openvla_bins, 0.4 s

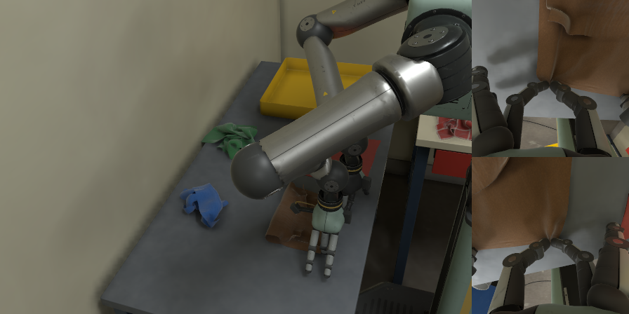R 310 144 1385, 7 79 61, 54 -55 64, 0, tips 0 -9 143, 23 90 139, 0 7 145, -23 90 139. L 236 230 1282, 7 79 61, 37 -58 72, 0, tips 0 8 144, 23 -97 134, 0 -9 146, -23 -96 134. Base. Camera 998, -7 -79 -61

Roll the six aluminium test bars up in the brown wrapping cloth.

124 119 124 126 127 124 0 128 128 128 128 126 129 128 128 128 128 123 130 124 120 123 130 132 127 0 128 128 128 128 134 132 128 128 128 128 132 131 128 128 128
